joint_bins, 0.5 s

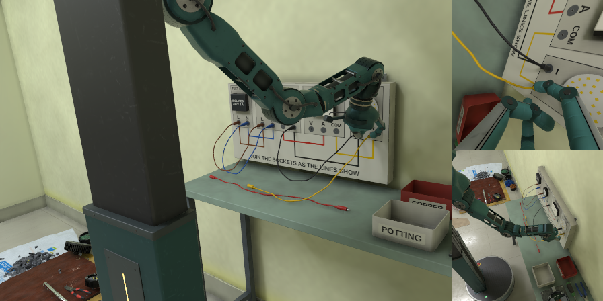R joints 30 35 75 16 -112 -21, 613 -196 1049, 71 14 -69, 70 -21 68, 32, tips 0 29 106, 19 11 153, -19 11 153. Torso joints 824. Base. Camera -543 -621 1357, 73 63 -26, 63 -77 -9

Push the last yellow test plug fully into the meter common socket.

128 79 204 131 128 77 55 128 128 128 128 128 128 128 128 128 128 128 128 128
